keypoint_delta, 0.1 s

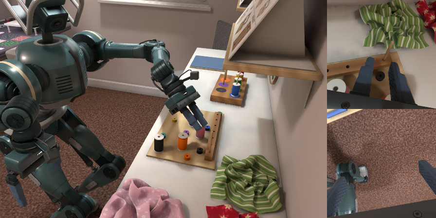R -296 511 491, 0 100 0, -37 0 -93, 110. L 128 466 707, 59 65 -49, -64 0 -77, 24. Base. Camera 571, 1 50 86, 100 -3 0

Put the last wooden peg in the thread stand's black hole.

R500500500 L501506487499499498500499497 B500500500
